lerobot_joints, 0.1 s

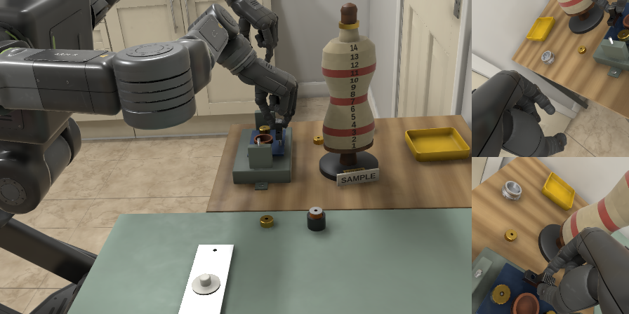R joints 100 21 -93 109 52 -87 91, 507 -8 85, 0 0 -100, 100 -2 0, 1, tips 15 35 124, 16 57 125, 7 44 65, -10 41 57, -22 41 52. L joints 136 70 -124 125 85 -50 26, 457 242 139, 0 0 -100, -86 51 0, 16, tips 15 -25 125, 15 -68 126, 7 -43 74, -10 -40 66, -21 -39 59. Torso joints 182. Base. Camera 560 -923 518, -14 87 -48, 99 10 -10
{"right_j1.pos": 100.1, "right_j2.pos": 21.3, "right_j3.pos": -92.9, "right_j4.pos": 109.4, "right_j5.pos": 52.4, "right_j6.pos": -87.2, "right_j7.pos": 91.0, "right_grip.pos": 1, "right_thumb_x.pos": 15.2, "right_thumb_y.pos": 34.6, "right_thumb_z.pos": 124.0, "right_index_x.pos": 15.9, "right_index_y.pos": 56.9, "right_index_z.pos": 125.4, "right_middle_x.pos": 6.8, "right_middle_y.pos": 44.2, "right_middle_z.pos": 64.9, "right_ring_x.pos": -9.7, "right_ring_y.pos": 41.0, "right_ring_z.pos": 57.3, "right_little_x.pos": -21.5, "right_little_y.pos": 41.1, "right_little_z.pos": 52.3, "left_j1.pos": 136.4, "left_j2.pos": 70.3, "left_j3.pos": -123.6, "left_j4.pos": 124.7, "left_j5.pos": 85.1, "left_j6.pos": -50.3, "left_j7.pos": 25.6, "left_grip.pos": 16, "left_thumb_x.pos": 15.2, "left_thumb_y.pos": -25.0, "left_thumb_z.pos": 124.6, "left_index_x.pos": 15.3, "left_index_y.pos": -68.5, "left_index_z.pos": 125.6, "left_middle_x.pos": 6.6, "left_middle_y.pos": -43.0, "left_middle_z.pos": 74.1, "left_ring_x.pos": -9.9, "left_ring_y.pos": -40.3, "left_ring_z.pos": 66.1, "left_little_x.pos": -21.1, "left_little_y.pos": -39.2, "left_little_z.pos": 59.2, "t1.pos": 181.8, "forward.pos": 0.0, "left.pos": 0.0, "turn_left.pos": 0.0}

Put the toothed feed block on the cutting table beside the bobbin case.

{"right_j1.pos": 100.4, "right_j2.pos": 21.6, "right_j3.pos": -92.6, "right_j4.pos": 109.6, "right_j5.pos": 52.8, "right_j6.pos": -87.4, "right_j7.pos": 90.7, "right_grip.pos": 0, "right_thumb_x.pos": 17.1, "right_thumb_y.pos": 51.5, "right_thumb_z.pos": 118.1, "right_index_x.pos": 18.9, "right_index_y.pos": 39.4, "right_index_z.pos": 118.5, "right_middle_x.pos": 6.8, "right_middle_y.pos": 45.2, "right_middle_z.pos": 62.8, "right_ring_x.pos": -10.7, "right_ring_y.pos": 42.0, "right_ring_z.pos": 56.3, "right_little_x.pos": -21.3, "right_little_y.pos": 41.3, "right_little_z.pos": 51.5, "left_j1.pos": 136.3, "left_j2.pos": 70.3, "left_j3.pos": -123.6, "left_j4.pos": 124.7, "left_j5.pos": 85.1, "left_j6.pos": -50.3, "left_j7.pos": 25.6, "left_grip.pos": 16, "left_thumb_x.pos": 15.1, "left_thumb_y.pos": -25.1, "left_thumb_z.pos": 124.7, "left_index_x.pos": 15.1, "left_index_y.pos": -68.2, "left_index_z.pos": 125.6, "left_middle_x.pos": 6.5, "left_middle_y.pos": -42.9, "left_middle_z.pos": 73.4, "left_ring_x.pos": -9.9, "left_ring_y.pos": -40.4, "left_ring_z.pos": 66.1, "left_little_x.pos": -21.7, "left_little_y.pos": -39.3, "left_little_z.pos": 58.8, "t1.pos": 181.8, "forward.pos": 0.1, "left.pos": 0.1, "turn_left.pos": 0.0}
